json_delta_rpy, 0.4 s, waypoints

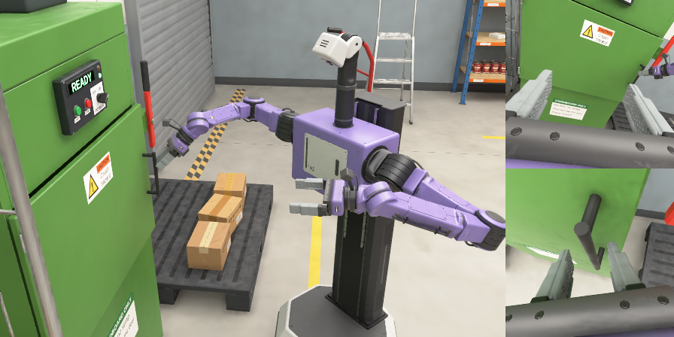R 491 -504 925, 69 -27 -67, -36 -93 0, 46. L 431 203 1077, 64 -77 -7, -75 -64 16, 94. Camera 1190 1035 1710, -53 -72 -44, -80 60 -1

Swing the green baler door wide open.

{"right": {"position": {"x": 26.0, "y": -10.9, "z": -24.2}, "rotation": {"roll": -0.3, "pitch": -0.3, "yaw": 0.4}}, "left": {"position": {"x": -0.1, "y": 0.0, "z": 0.0}}}
